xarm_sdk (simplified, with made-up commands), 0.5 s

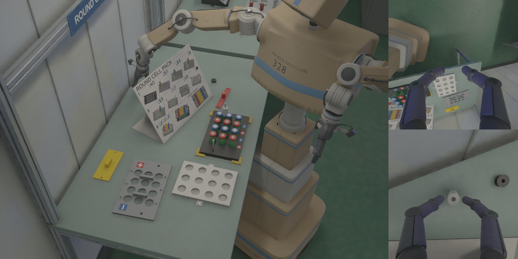R 287 -738 45, 2 -24 -97, -100 -9 1, 36, tips 0 -27 146, 0 26 147. L 358 264 337, 24 0 -97, 89 39 22, 34, tips 0 25 146, 0 -25 146. Base. Camera 1311 573 1369, -52 -48 -71, -67 74 0
right.set_servo_cartesian([287.2, -738.2, 45.4, 179.7, -13.8, -84.9])
right.set_gripper_position(242)
right.move_thumb(0.0, -26.7, 146.3)
right.move_index(0.0, 25.8, 146.8)
left.set_servo_cartesian([358.0, 264.0, 337.0, 167.0, 5.2, 112.6])
left.set_gripper_position(228)
left.move_thumb(0.0, 25.4, 145.6)
left.move_index(0.0, -25.0, 146.1)
base.move(0.0, 0.0, 0.0)

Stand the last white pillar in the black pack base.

right.set_servo_cartesian([287.5, -741.6, 36.3, 179.9, -14.0, -85.0])
right.set_gripper_position(232)
right.move_thumb(0.0, -23.8, 146.3)
right.move_index(0.0, 23.4, 146.8)
left.set_servo_cartesian([357.7, 264.3, 337.1, 167.0, 5.3, 112.6])
left.move_thumb(0.0, 25.5, 145.6)
left.move_index(0.0, -24.9, 146.1)
